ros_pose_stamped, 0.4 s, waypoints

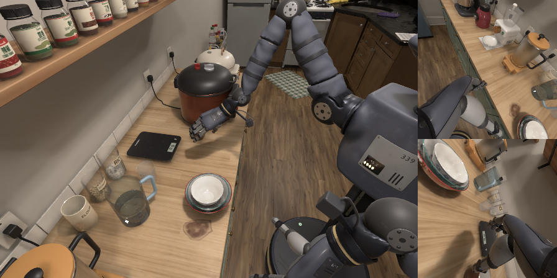R 395 -530 116, 18 -42 -89, 98 12 14, 91, tips 15 -6 124, 21 100 126, 4 100 125, -12 100 121, -27 97 106. L 558 -12 263, 8 -74 -67, -80 -45 40, 96, tips 15 12 123, 21 -106 124, 4 -106 125, -13 -107 122, -28 -104 102. Camera 738 80 723, -38 -64 -67, -84 54 -3
right_pose: {position: {x: 0.3946, y: -0.5297, z: 0.1164}, orientation: {x: 0.656, y: 0.716, z: -0.099, w: 0.216}}
right_gripper: {position: 0.0906}
right_thumb: {thumb_x: 0.0151, thumb_y: -0.0059, thumb_z: 0.1244}
right_index: {index_x: 0.0209, index_y: 0.0996, index_z: 0.1255}
right_middle: {middle_x: 0.0040, middle_y: 0.0998, middle_z: 0.1254}
right_ring: {ring_x: -0.0124, ring_y: 0.0996, ring_z: 0.1213}
right_little: {little_x: -0.0275, little_y: 0.0971, little_z: 0.1060}
left_pose: {position: {x: 0.5585, y: -0.0123, z: 0.2631}, orientation: {x: 0.824, y: -0.395, z: 0.211, w: 0.347}}
left_gripper: {position: 0.0960}
left_thumb: {thumb_x: 0.0150, thumb_y: 0.0120, thumb_z: 0.1231}
left_index: {index_x: 0.0211, index_y: -0.1056, index_z: 0.1242}
left_middle: {middle_x: 0.0039, middle_y: -0.1062, middle_z: 0.1253}
left_ring: {ring_x: -0.0126, ring_y: -0.1069, ring_z: 0.1215}
left_little: {little_x: -0.0282, little_y: -0.1044, little_z: 0.1022}

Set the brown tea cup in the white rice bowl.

right_pose: {position: {x: 0.3712, y: -0.6038, z: 0.1114}, orientation: {x: 0.688, y: 0.654, z: -0.220, w: 0.224}}
right_gripper: {position: 0.0905}
right_thumb: {thumb_x: 0.0149, thumb_y: -0.0069, thumb_z: 0.1244}
right_index: {index_x: 0.0209, index_y: 0.0992, index_z: 0.1255}
right_middle: {middle_x: 0.0040, middle_y: 0.0992, middle_z: 0.1253}
right_ring: {ring_x: -0.0123, ring_y: 0.0998, ring_z: 0.1213}
right_little: {little_x: -0.0278, little_y: 0.0990, little_z: 0.1049}
left_pose: {position: {x: 0.5582, y: -0.0128, z: 0.2634}, orientation: {x: 0.824, y: -0.395, z: 0.212, w: 0.347}}
